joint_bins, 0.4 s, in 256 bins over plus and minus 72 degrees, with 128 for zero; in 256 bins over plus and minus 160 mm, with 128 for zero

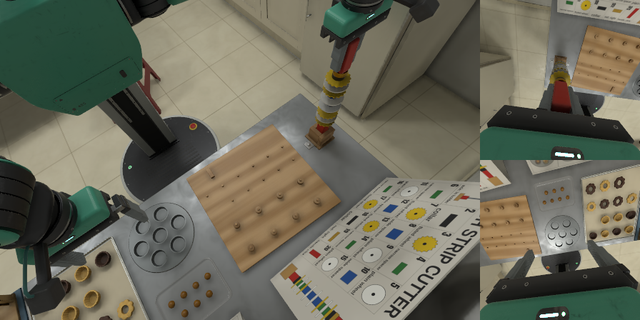R joints 106 27 -88 89 -76 99 -116, 603 -92 1047, 0 0 -100, 0 -100 0, 110. L joints 105 63 -84 89 97 -110 -153, 581 455 1065, 0 0 -100, -1 -100 0, 26. Torso joints 531. Camera 816 95 1457, -42 15 -90, 57 81 -13

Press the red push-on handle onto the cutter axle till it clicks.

128 128 128 128 128 128 128 255 127 129 128 129 127 129 128 106 128
